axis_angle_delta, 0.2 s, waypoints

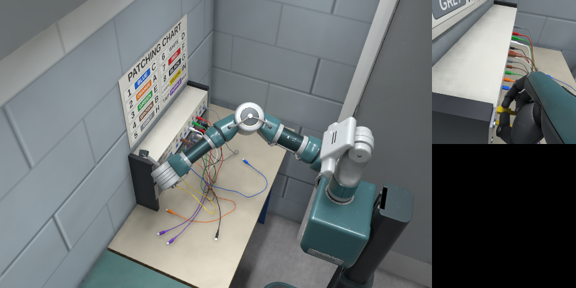R 656 -36 211, 48 -12 -87, -16 -99 4, 0, tips 15 37 106, 19 57 110, 6 45 62, -10 43 55, -23 42 51. Base. Camera 145 774 1345, 24 -65 -72, -92 -39 4

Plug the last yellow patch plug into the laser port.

position: -0.1 0.1 0.0; rotation: 0.08 0.32 0.94 0.2; thumb: 0.5 2.1 -1.4; index: 0.5 -2.3 -1.8; middle: 0.0 0.0 0.0; ring: 0.0 0.0 0.0; little: 0.1 0.0 0.0
base: 0.0 0.0 0.0
